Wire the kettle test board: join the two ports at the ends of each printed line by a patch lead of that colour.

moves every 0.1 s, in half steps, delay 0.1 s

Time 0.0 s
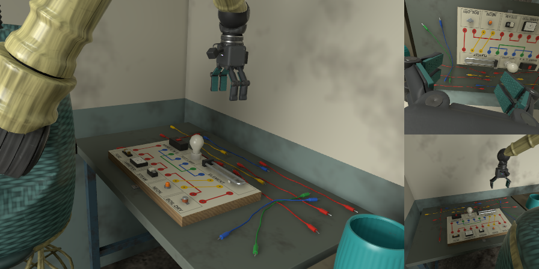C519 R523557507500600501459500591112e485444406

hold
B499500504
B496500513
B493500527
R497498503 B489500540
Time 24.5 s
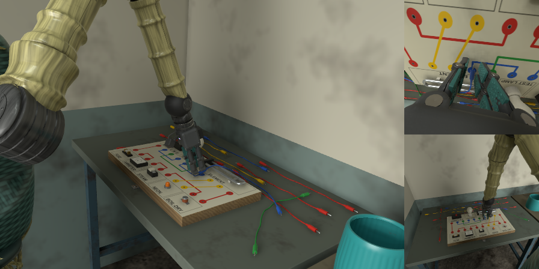C519 R502623525528595513460500591024e445458491

R500500500500500500476
hold
hold
hold
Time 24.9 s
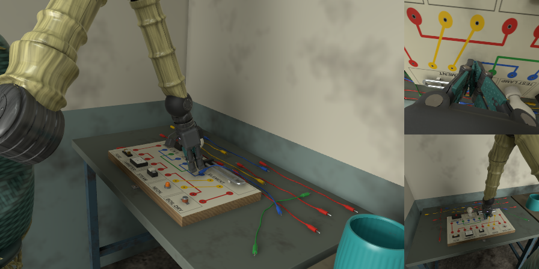C519 R502623525528595513460500591000e445458491

hold
hold
R500480500498498504509
R500462500495498510515
R500466500490496522500e547474450
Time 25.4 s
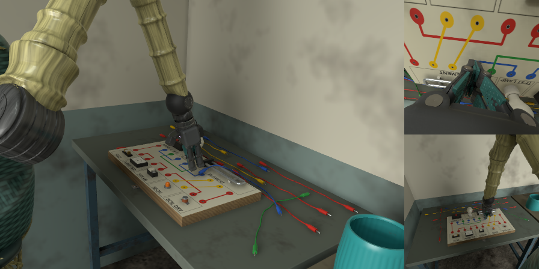C519 R502620526526596512459500591006e446457490

R501482501484492533505e586490449
R505494503481492539500e602504455
R506496500479492540505
R501494499478492538500
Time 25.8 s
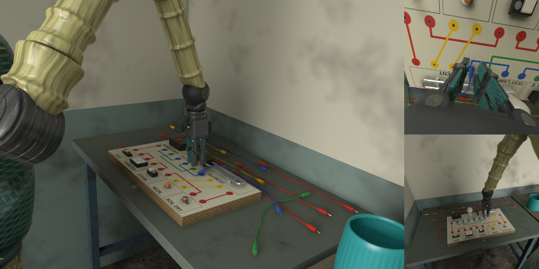C519 R503616526503600501454500589023e459454480

R500494500478492538505
R501496501478492538500
R503496500478492538505
R503494500478492538500
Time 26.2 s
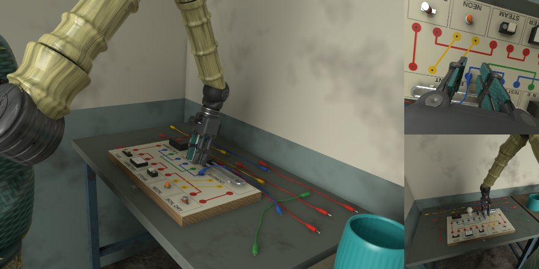C519 R503615526475596485449500586034e477461477

R501494501477492537505
R501494501475492535500
R501494501475492535505
R503494500475492535500
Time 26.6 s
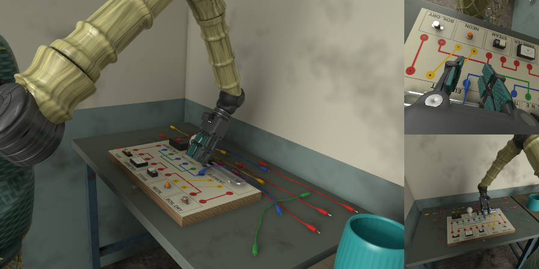C519 R504614526452582467444500583045e489472479

R503496500475492535503
R501496501477492531500
R501496501482494524500
R499498501488496514500
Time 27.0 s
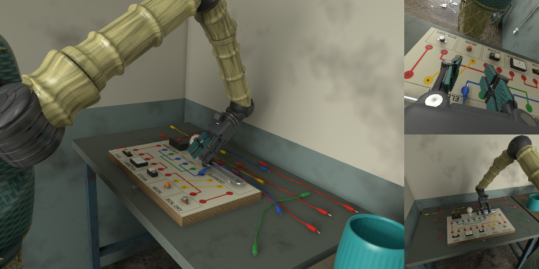C519 R505612526438561452439500579050e497486485

R497500500
hold
hold
hold
R508512509501504499489
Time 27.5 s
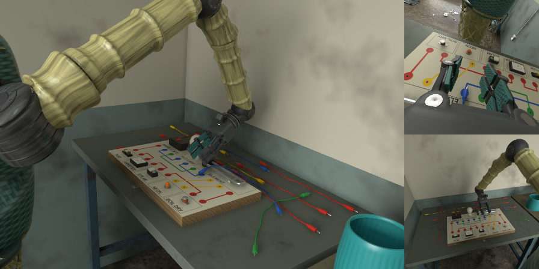C519 R505612526436557449438500578050e499490487

R516524518501508499476
R521538524501510499500
R521544524501510499500
R513540515500508500500
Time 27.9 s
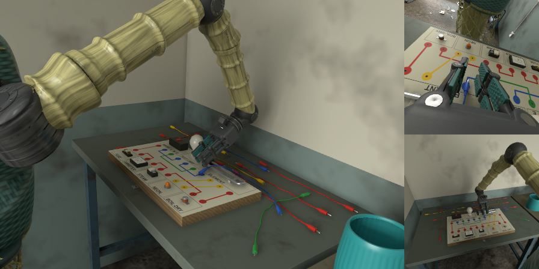C519 R508617529434558452441500581026e501495488

R505530506
R500518503
R499504501
hold
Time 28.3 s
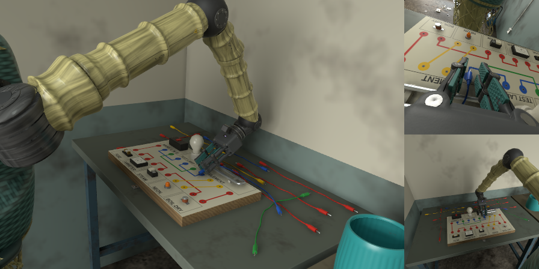C519 R510624531432558455444500583026e503501490

hold
hold
R500502500
R500502500500500500474
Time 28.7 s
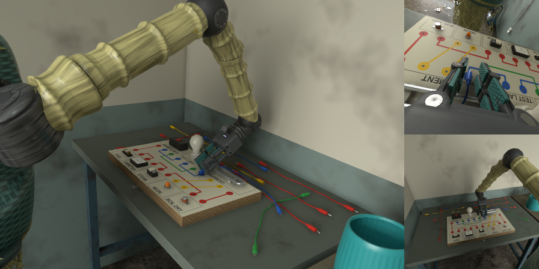C519 R510624531432558455444500583026e503501490

hold
hold
hold
R499496501
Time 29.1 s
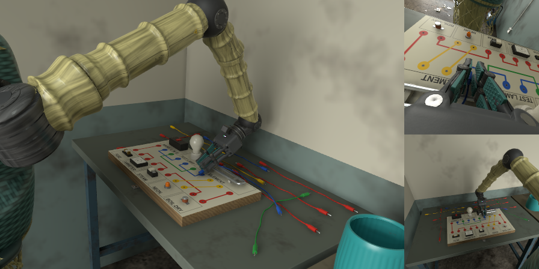C519 R510624531432558455444500583010e504501490

R499476501501500499500
R497456500505500493500
R492454494516504475500
R484462491528506459500
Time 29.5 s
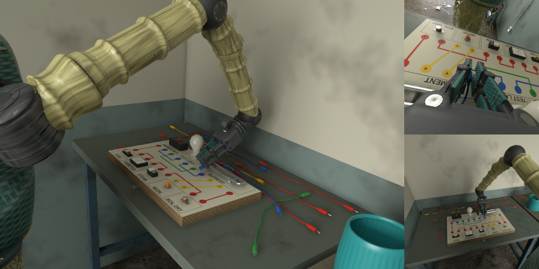C519 R510618531434562457445500583010e502497489

R481474490533508447500
R481486490536510441500
R481492490537510437500
R481490490536510435500
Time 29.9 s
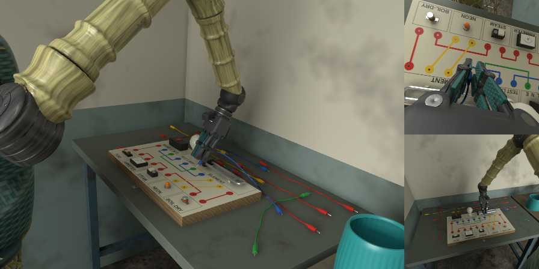C519 R506614529463590479451500587010e488472480

R479488489533510435500
R481490490532510437500
R488500492529508439500
R493512495526508448500
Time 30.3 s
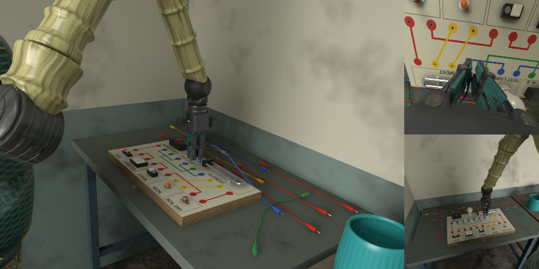C519 R502612527508600504457500590010e460453478

R503530500516504467500
R510540505505502485500
R510532505502500496500
hold
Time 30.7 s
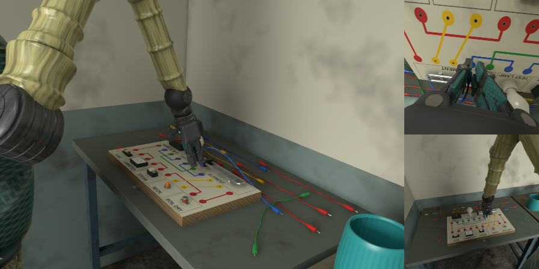C519 R503619526529595512460500592010e442455488

hold
hold
hold
hold
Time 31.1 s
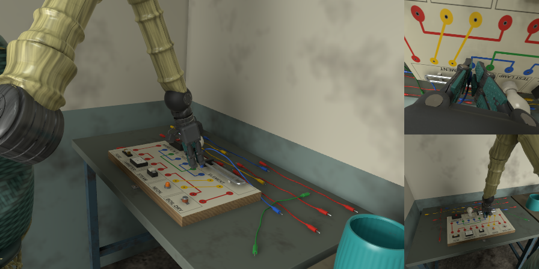C519 R502619527529595513459500591010e443456489

hold
hold
R501504501497500508500
R501508501494500514500
